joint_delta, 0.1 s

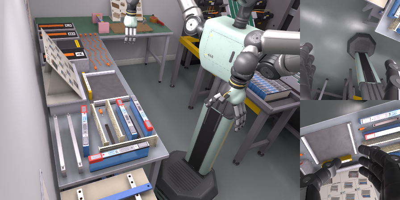R joints 24 127 -22 121 -72 33 49, 330 -513 450, 6 5 -100, 46 89 7, 31, tips 0 -25 145, 23 23 146, 0 23 146, -23 23 146. L joints 151 44 -131 125 -72 37 -109, 422 245 467, 0 0 -100, 0 -100 0, 126, tips 0 76 145, 23 -74 147, 0 -74 147, -23 -74 147. Torso joints 925. Base. Camera 1137 520 1039, -57 -54 -62, -75 64 12

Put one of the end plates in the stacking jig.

R568459408496499452629499t500500500i500500500m500500500r500500500 L499499500500501499500500 B500500500
